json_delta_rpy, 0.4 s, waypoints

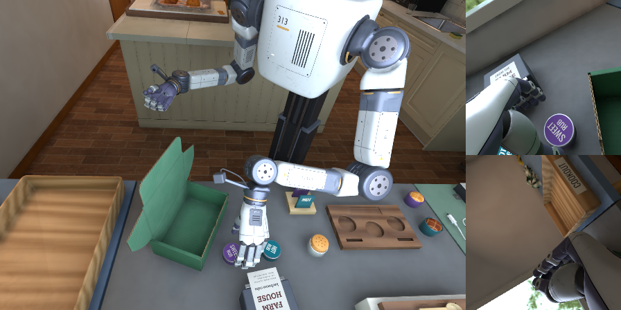R 451 -288 277, 56 53 64, 76 -2 -65, 0, tips 15 38 125, 21 51 126, 4 51 126, -12 51 122, -28 53 109. L 538 196 68, 18 -11 -98, -66 -75 -4, 76, tips 15 -2 125, 21 -92 126, 4 -92 125, -12 -93 122, -27 -91 109. Base. Camera 790 342 696, -56 -44 -70, -67 73 8

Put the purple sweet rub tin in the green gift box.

{"right": {"position": {"x": 0.1, "y": 0.0, "z": -0.1}, "thumb": {"thumb_x": 1.8, "thumb_y": 18.9, "thumb_z": -6.6}, "index": {"index_x": -0.9, "index_y": -9.6, "index_z": -3.9}, "middle": {"middle_x": 0.0, "middle_y": -5.5, "middle_z": -2.1}, "ring": {"ring_x": 0.0, "ring_y": -0.6, "ring_z": -0.1}, "little": {"little_x": 0.1, "little_y": -0.7, "little_z": -0.1}}, "left": {"position": {"x": 5.1, "y": -1.8, "z": -39.0}, "thumb": {"thumb_x": 0.1, "thumb_y": 0.4, "thumb_z": 0.2}, "index": {"index_x": 0.0, "index_y": 0.2, "index_z": 0.0}, "middle": {"middle_x": 0.0, "middle_y": 0.2, "middle_z": 0.0}, "ring": {"ring_x": 0.0, "ring_y": 0.7, "ring_z": 0.0}, "little": {"little_x": -0.7, "little_y": -3.4, "little_z": -1.5}}, "base": {"forward": -0.1, "left": 0.1, "turn_left": 0.0}}
